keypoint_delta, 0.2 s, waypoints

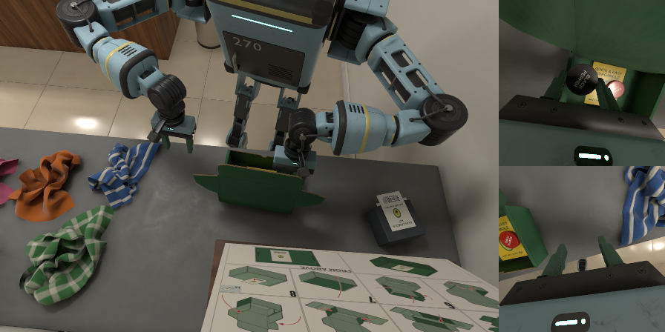R -193 759 436, -4 99 -16, -98 -1 17, 60. L 138 775 325, -4 94 -33, -98 2 17, 54. Base. Camera 896, 3 90 44, 100 -3 0

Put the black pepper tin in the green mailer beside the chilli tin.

R500500500 L464525504503499498491501501 B500500500
